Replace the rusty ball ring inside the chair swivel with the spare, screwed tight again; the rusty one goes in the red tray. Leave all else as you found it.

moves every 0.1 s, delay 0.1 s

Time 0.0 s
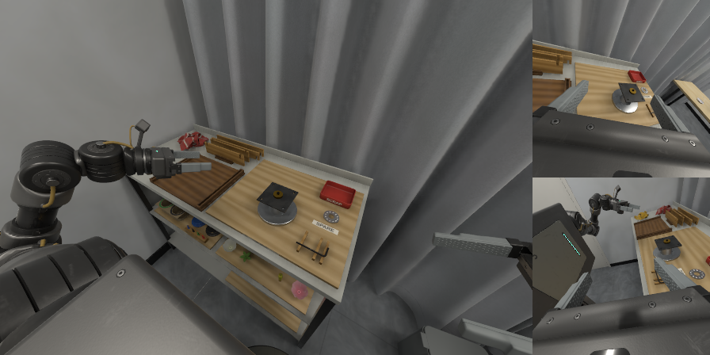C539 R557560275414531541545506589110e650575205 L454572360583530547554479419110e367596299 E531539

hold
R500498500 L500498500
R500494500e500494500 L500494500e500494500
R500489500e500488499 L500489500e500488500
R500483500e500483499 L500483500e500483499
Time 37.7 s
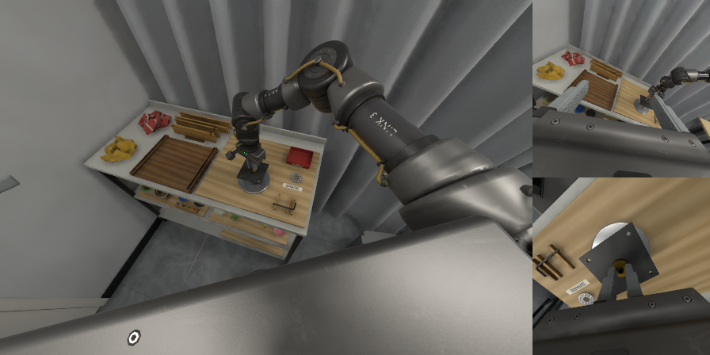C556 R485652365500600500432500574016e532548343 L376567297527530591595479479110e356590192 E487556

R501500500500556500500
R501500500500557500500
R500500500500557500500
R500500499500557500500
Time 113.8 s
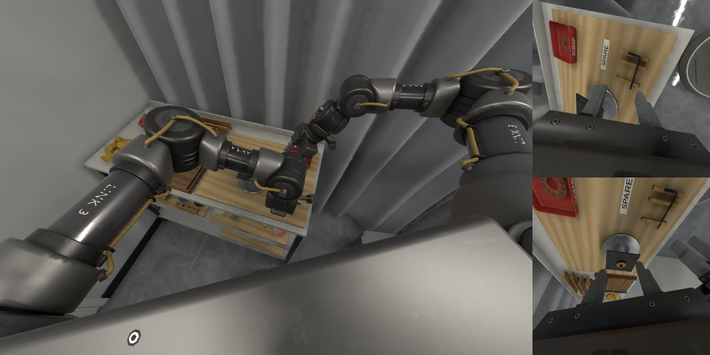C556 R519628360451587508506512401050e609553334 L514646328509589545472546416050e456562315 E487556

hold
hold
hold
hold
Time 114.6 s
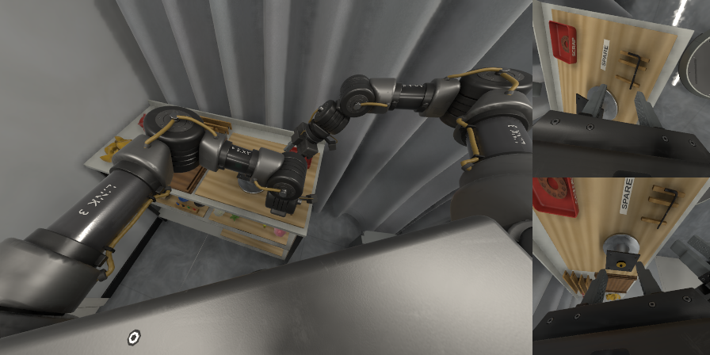C556 R519628360451587508506512401050e609553334 L514646328509589545472546416050e456562315 E487556

done
